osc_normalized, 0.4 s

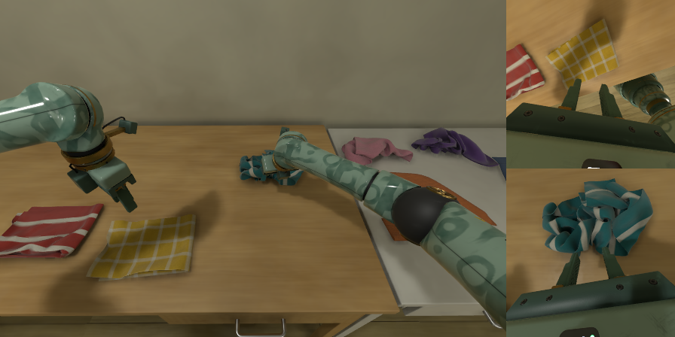R 654 -73 878, 49 10 -86, 19 -98 0, 42. L 417 272 1032, 0 0 -100, -57 -82 0, 35. Base. Head 0 45. Camera 136 0 1408, 71 0 -71, 0 -100 0

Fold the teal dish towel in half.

[0.076, -0.004, -0.204, 0.001, -0.051, -0.035, 0.24, 0.000, 0.000, 0.000, 0.000, 0.000, 0.000, 0.37, 0.000, 0.000, 0.000, 0.000, 0.000]
